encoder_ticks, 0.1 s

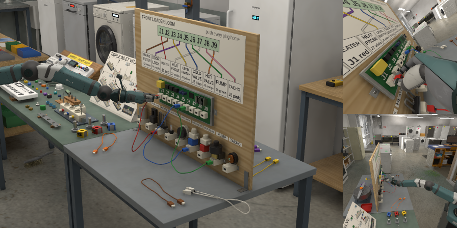R joints 88 69 44 -15 87, 123 -901 259, 63 -76 -15, -78 -63 -4, 1, tips 14 38 122, 15 63 126, 7 45 63. Torso joints 668. Base. Camera -2218 -1213 995, 94 9 -33, 10 -100 -1
3050,2834,2552,1879,3034,1,14,38,122,15,63,126,7,45,63,668,0,0,2048

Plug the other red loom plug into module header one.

3042,2866,2494,1906,3034,0,22,80,95,27,13,92,7,45,63,668,0,0,2048
